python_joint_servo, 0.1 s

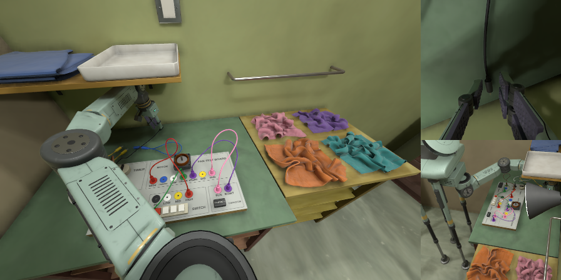R joints -47 103 96 61 72 79 -163, 896 160 44, 19 -11 -98, 50 86 0, 26. Torso joints 558. Base. Camera 237 -15 513, 72 -13 -69, -18 -98 0
arm.servo_j([-0.825, 1.790, 1.682, 1.064, 1.263, 1.371, -2.838])
arm.gripper.move(0.026)
torso.move(0.558)
base.move(0.000, 0.000, 0.000)

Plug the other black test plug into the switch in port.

arm.servo_j([-0.820, 1.794, 1.687, 1.076, 1.264, 1.360, -2.908])
